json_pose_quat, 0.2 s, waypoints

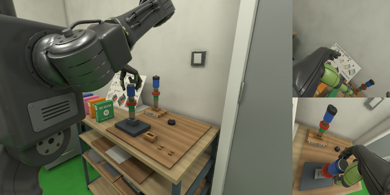R 461 -78 1052, 1 0 -100, 68 -74 0, 53, tips 15 13 124, 24 81 125, 6 81 125, -10 40 66, -21 39 60. L 429 299 1220, 53 -81 -25, -84 -54 -3, 96, tips 15 12 123, 21 -106 124, 4 -106 125, -13 -107 122, -28 -104 102. Base. Camera -175 -440 1213, 88 38 -29, 39 -92 -1
{"right": {"position": [0.461, -0.078, 1.052], "rotation": [0.001, -0.931, -0.364, -0.004], "gripper": 0.053, "thumb": [0.015, 0.013, 0.124], "index": [0.024, 0.081, 0.125], "middle": [0.006, 0.081, 0.125], "ring": [-0.010, 0.040, 0.066], "little": [-0.021, 0.039, 0.060]}, "left": {"position": [0.429, 0.299, 1.220], "rotation": [0.283, 0.690, -0.385, 0.543], "gripper": 0.096, "thumb": [0.015, 0.012, 0.123], "index": [0.021, -0.106, 0.124], "middle": [0.004, -0.106, 0.125], "ring": [-0.013, -0.107, 0.122], "little": [-0.028, -0.104, 0.102]}, "base": [0.000, 0.000, 0.000]}

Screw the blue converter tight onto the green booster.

{"right": {"position": [0.462, -0.078, 1.053], "rotation": [-0.002, -0.821, -0.571, -0.005], "thumb": [0.015, 0.012, 0.124], "index": [0.024, 0.080, 0.125], "middle": [0.006, 0.080, 0.125], "ring": [-0.010, 0.041, 0.066], "little": [-0.021, 0.039, 0.059]}, "left": {"position": [0.429, 0.299, 1.219], "rotation": [0.283, 0.690, -0.386, 0.543]}}
